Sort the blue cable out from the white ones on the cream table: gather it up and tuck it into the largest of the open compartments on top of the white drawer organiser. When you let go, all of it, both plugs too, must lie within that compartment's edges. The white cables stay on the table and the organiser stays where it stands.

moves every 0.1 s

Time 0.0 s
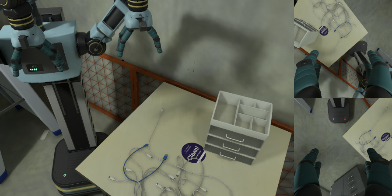C543 R416603389500600500598500518112t519434631i519566631m481566631r481434631e354581419 L493600410500600500402500482112t519566631i519434631m481434631r481566631e485578479

R498500501 L498499501
hold
Le507506496
Lt500498500i500503500m500503500r500497500e511510495
L501506501498498499500t500488500i500512500m500512500r500488500
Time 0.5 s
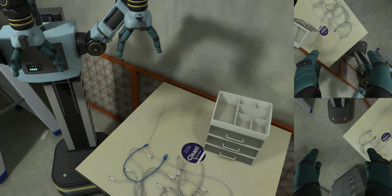C543 R416603389500600500598500518112t519434631i519566631m481566631r481434631e354581419 L493600410500600500402500482112t519565631i519435631m481435631r481565631e486580478

L502516500496496498500t500488500i500512500m500512500r500488500
L505531500493492497500t500489500i500511500m500511500r500489500e521523516
L507545499490489495500t500489500i500511500m500511500r500489500e528534521
L509556498487486494500t500489500i500511500m500511500r500489500e531545525
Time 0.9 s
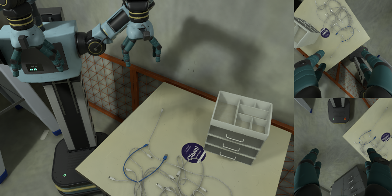C543 R416603389500600500598500518112t519434631i519566631m481566631r481434631e354581419 L495611410505600492404502472084t519549631i519450631m481450631r481550631e493587483

L509563497485485494500t500489500i500511500m500511500r500489500e531552524
L507565496484485494500t500489500i500511500m500511500r500489500
L504566493485485494500t500489500i500511500m500511500r500489500
L500564490486487494500t500489500i500511500m500511500r500489500e523572503
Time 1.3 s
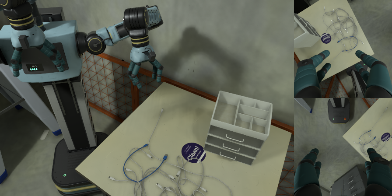C543 R416603389500600500598500518112t519434631i519566631m481566631r481434631e353581419 L499634408515596476411502454057t519536631i519462631m481462631r481538631e503607490

L495562486488489495500t500488500i500512500m500512500r500488500e512547504
L491560483491492496500t500488500i500512500m500512500r500488500
L488561482495495497500t500487500i500512500m500512500r500488500
L486561480t500494500i500513500m500513500r500487500
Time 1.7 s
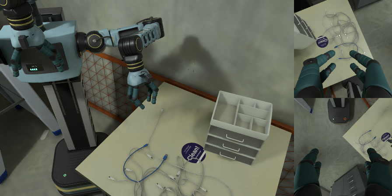C543 R416603389500600500598500518112t519434631i519566631m481566631r481434631e353581419 L497655401522592468416501446029t519521632i519475632m481475632r481525632e507619491

L484560477498499499500t500494499i500506499m500506499r500494499
L483560475i500506499m500506499r500494499
L481560474499498500500t500495499i500505498m500505498r500495498
L480559474499498500500t500491497i500514495m500514495r500486495e495556469
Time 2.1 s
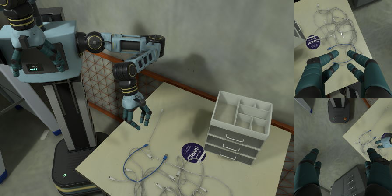C543 R416603389500600500598500518112t519434631i519566631m481566631r481434631e354582419 L491676392522592467417501445017t519516631i519483630m481483630r481517630e508636481

L480559474t500498499i500505499m500505499r500495499
L480559474499499499500t500493497i500512496m500512496r500488496
L480560475499499499500t500504502i500495503m500495503r500505503
L482559476499499499500
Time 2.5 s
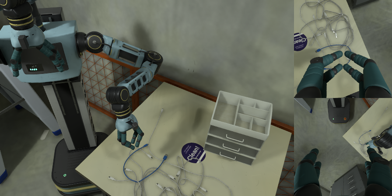C543 R416603389500600500598500518112t519434631i519566631m481566631r481434631e353581419 L484696382523591466417500444006t519512629i519490629m481490629r481510629e504653470

L484557478499499499500
L487553481499499499500
L489550486
L491549489
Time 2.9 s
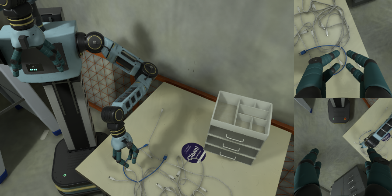C543 R416603389500600500598500518112t519434631i519566631m481566631r481434631e354581419 L479714374524591465418500443015t519516631i519485631m481485631r481515631e498664464

L494548491
L496544493
L498537496
L499527499
